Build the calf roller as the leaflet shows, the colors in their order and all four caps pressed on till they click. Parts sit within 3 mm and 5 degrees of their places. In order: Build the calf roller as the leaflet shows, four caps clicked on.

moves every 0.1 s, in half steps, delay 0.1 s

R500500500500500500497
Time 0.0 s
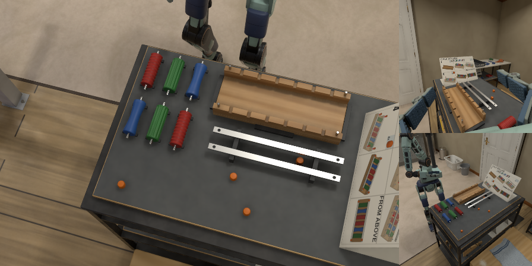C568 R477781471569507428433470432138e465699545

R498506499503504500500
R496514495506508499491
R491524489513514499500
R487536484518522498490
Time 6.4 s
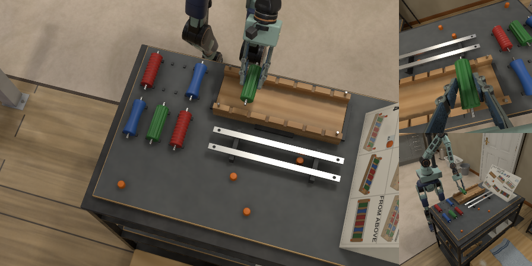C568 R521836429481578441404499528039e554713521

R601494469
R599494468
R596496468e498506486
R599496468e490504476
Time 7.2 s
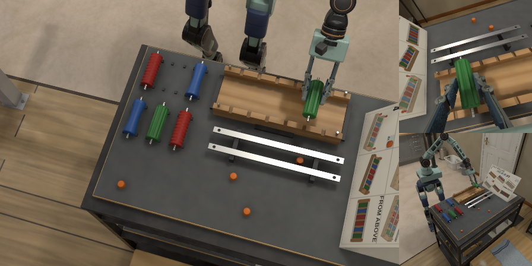C568 R565835414481578440404499528039e559719518

R548540485
R523544492
R507536497
R500518500
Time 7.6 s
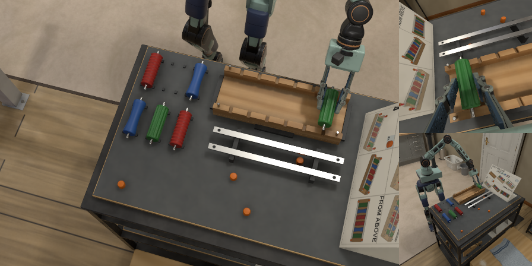C568 R574843411481578440404499528039e563727513

R499504502
hold
hold
hold
R504502501500502500500
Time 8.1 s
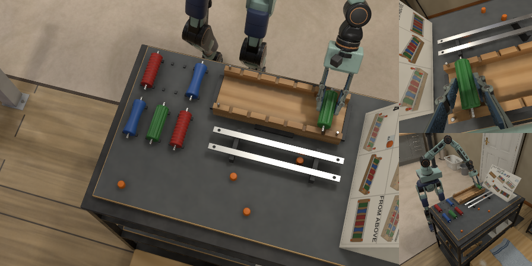C568 R574845411482578440404499528039e564728512

R507506500
R506510499
R503510500
R500510500
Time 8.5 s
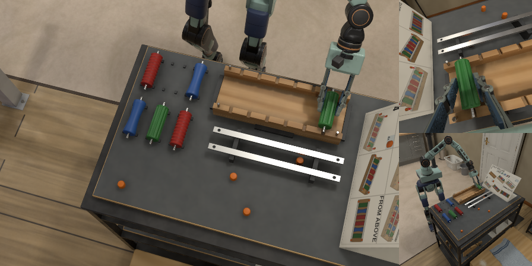C568 R575846411481578440404499529039e565730512

R499510502
R500510500
R502510501
R502510501
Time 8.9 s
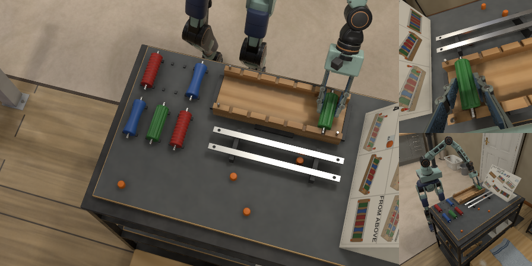C568 R575849411481578440404499529039e566731512

R500510500
R500510500
hold
hold
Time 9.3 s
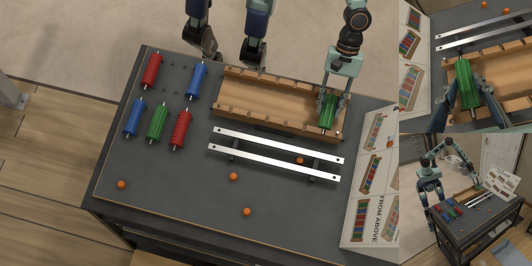C568 R575851411482578440404499528039e567733511

R500500500
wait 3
R500500500500500500510
R500500500500500500506
hold
hold
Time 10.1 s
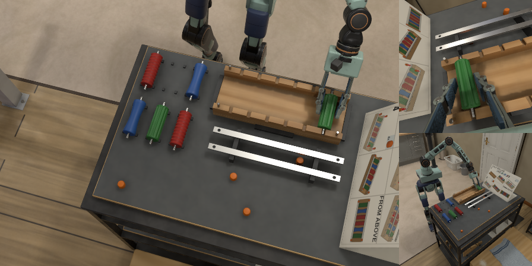C568 R575851411482578440404499528046e567733511

R500494500
R500480500
R499462502
R493442503
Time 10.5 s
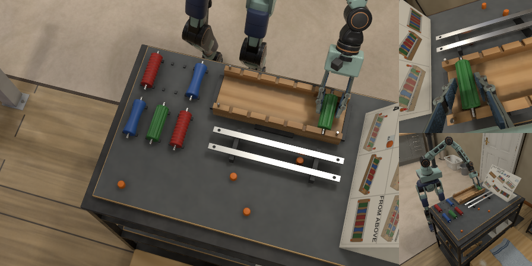C568 R575849411482578440404499528045e566731512

R477438501
R448456500499500502500
R421482500499500502503
R407496500497500500500
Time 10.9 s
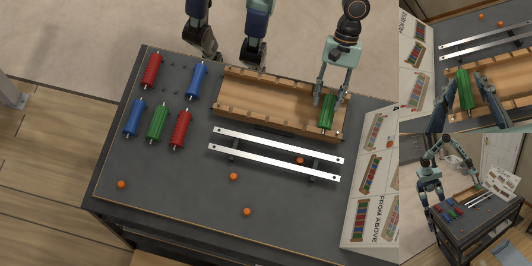C568 R569837411481577439404499528045e560722514

R397500500497500500504
R394502503
R393502502499502502500
R393502502496502502500
